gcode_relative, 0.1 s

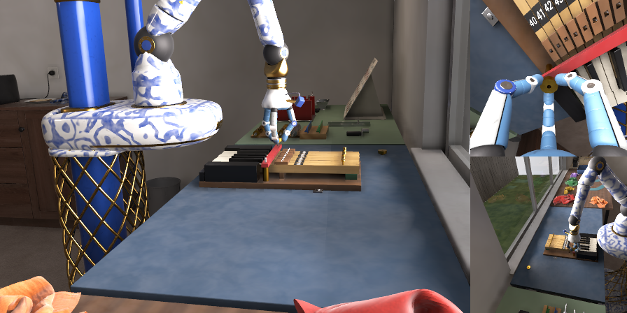R 385 115 855, -1 1 -100, -90 -43 0, 21, tips 0 -18 146, 17 10 146, -16 9 146. Base. Camera 603 -1296 1137, -24 94 -23, 97 23 -5

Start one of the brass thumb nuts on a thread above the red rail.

G91 G1 X-0.3 Y0.1 Z-2.0 A0.0 B0.0 C0.0 S6.4
